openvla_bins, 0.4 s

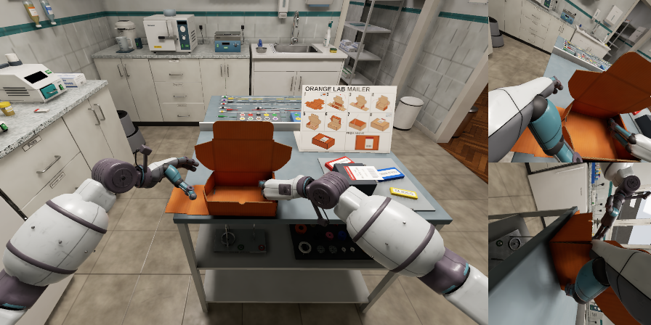R 105 93 822, -4 -1 100, -100 -1 -4, 4, tips 18 46 151, 29 70 152, 6 69 156. L -151 62 741, 83 43 35, 17 41 -90, 119, tips 21 44 130, 30 -160 130, 6 -161 131. Base. Head 0 38. Camera 1458, 0 -79 -61

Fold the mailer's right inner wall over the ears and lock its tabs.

128 118 113 129 129 127 1 128 128 128 128 128 128 128 128 128 128 128 128 128 128 128 255 128 128 128 128 128 128 128 128 128 128 128 128 128 128
